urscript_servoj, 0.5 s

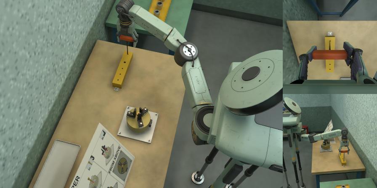R joints 67 106 -82 52 -85 105 75, 724 -423 150, 0 -5 -100, -100 -3 0, 78. Torso joints 619. Base. Camera 349 616 1351, 14 -52 -84, -96 -29 1
servoj([1.1607, 1.8525, -1.4359, 0.9008, -1.4757, 1.8390, 1.3090])
rq_move(90)
set_torso([0.619])
set_base([0.000, 0.000, 0.0000])

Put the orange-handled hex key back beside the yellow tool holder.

servoj([1.1730, 1.8363, -1.4400, 0.9277, -1.4791, 1.8228, 1.3216])
rq_move(110)
set_base([0.000, 0.000, -0.0001])
